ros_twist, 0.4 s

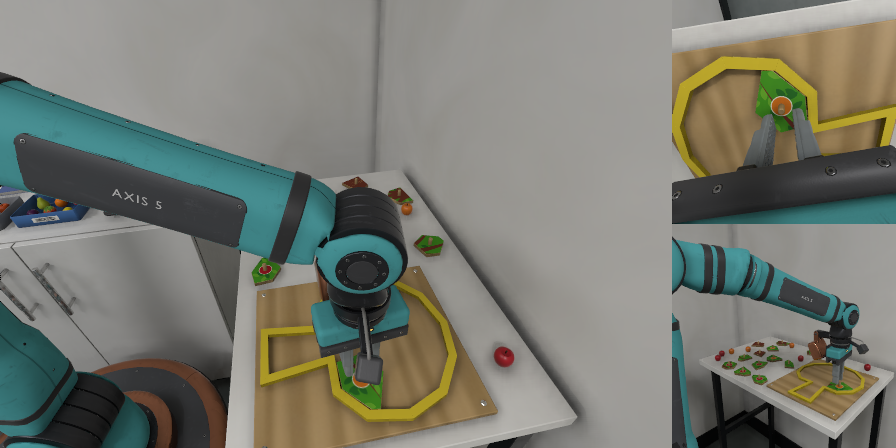R 469 -348 47, 0 0 -100, -92 39 0, 22. Base. Camera 299 -536 483, 48 64 -60, 78 -62 -4

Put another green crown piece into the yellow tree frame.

twist: {linear: {x: 0.087, y: 0.235, z: 0.006}, angular: {x: -0.01, y: -0.01, z: -0.09}}
gripper: {position: 0.022}
cmd_vel: {linear: {x: 0.000, y: 0.000}, angular: {z: 0.000}}
